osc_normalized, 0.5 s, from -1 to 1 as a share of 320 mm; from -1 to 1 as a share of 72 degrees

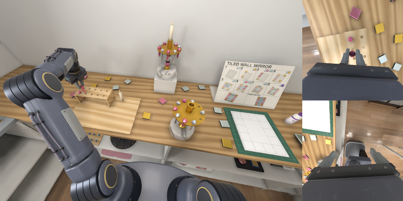R 118 -483 1193, 0 0 -100, -98 -21 0, 110. L 524 545 1025, 8 25 -97, 95 -30 0, 19. Base. Head 8 49. Camera 49 11 1504, 65 9 -75, 14 -99 0

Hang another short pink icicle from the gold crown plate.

[0.000, 0.000, 0.000, 0.000, 0.000, 0.000, -1.00, -0.076, -0.345, 0.124, 0.002, -0.002, -0.240, 0.74, 0.000, 0.000, 0.000, 0.000, 0.000]
